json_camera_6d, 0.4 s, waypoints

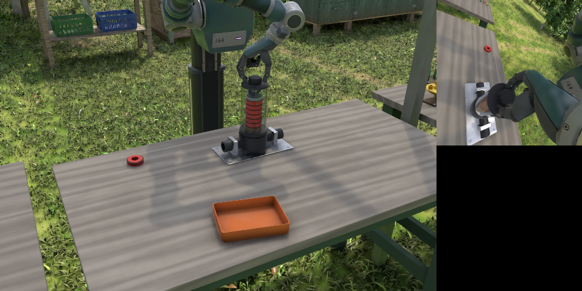R 118 -218 1420, 1 89 46, -98 -8 19, 48, tips 15 15 124, 24 78 125, 7 79 125, -10 40 66, -21 39 59. Base. Camera 738, -1 -88 -47
{"arm": {"position": [0.118, -0.218, 1.420], "rotation": [-0.210, 0.455, -0.865, -0.978, -0.085, 0.193], "gripper": 0.048, "thumb": [0.015, 0.015, 0.124], "index": [0.024, 0.078, 0.125], "middle": [0.007, 0.079, 0.125], "ring": [-0.010, 0.040, 0.066], "little": [-0.021, 0.039, 0.059]}, "base": [0.000, 0.000, 0.000]}

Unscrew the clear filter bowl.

{"arm": {"position": [0.118, -0.218, 1.419], "rotation": [-0.920, 0.197, -0.340, -0.392, -0.420, 0.818], "gripper": 0.049, "thumb": [0.016, 0.015, 0.124], "index": [0.024, 0.078, 0.125], "middle": [0.007, 0.079, 0.125], "ring": [-0.010, 0.040, 0.066], "little": [-0.021, 0.039, 0.059]}, "base": [0.000, 0.000, 0.000]}
